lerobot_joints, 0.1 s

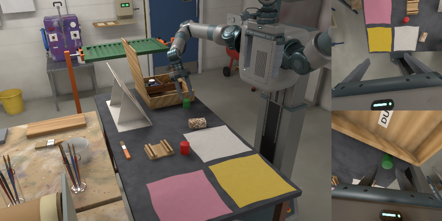R joints 55 88 -75 137 -84 62 -59, 327 -331 79, -8 42 -91, -98 -19 0, 66. L joints 170 46 -139 126 -41 82 -127, 370 273 441, 0 0 -100, 0 -100 0, 128. Torso joints 751. Base. Camera 1091 976 791, -38 -80 -47, -89 45 -4
{"right_j1.pos": 55.2, "right_j2.pos": 88.4, "right_j3.pos": -75.4, "right_j4.pos": 136.6, "right_j5.pos": -84.0, "right_j6.pos": 62.2, "right_j7.pos": -58.8, "right_grip.pos": 52, "left_j1.pos": 170.0, "left_j2.pos": 45.8, "left_j3.pos": -138.7, "left_j4.pos": 126.4, "left_j5.pos": -40.7, "left_j6.pos": 82.0, "left_j7.pos": -126.5, "left_grip.pos": 100, "t1.pos": 751.5, "forward.pos": 0.0, "left.pos": 0.0, "turn_left.pos": 0.0}

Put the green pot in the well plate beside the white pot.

{"right_j1.pos": 54.9, "right_j2.pos": 88.3, "right_j3.pos": -75.6, "right_j4.pos": 136.4, "right_j5.pos": -84.3, "right_j6.pos": 61.9, "right_j7.pos": -58.9, "right_grip.pos": 52, "left_j1.pos": 170.0, "left_j2.pos": 45.7, "left_j3.pos": -138.7, "left_j4.pos": 126.4, "left_j5.pos": -40.7, "left_j6.pos": 82.0, "left_j7.pos": -126.5, "left_grip.pos": 100, "t1.pos": 751.5, "forward.pos": 0.0, "left.pos": 0.1, "turn_left.pos": 0.0}
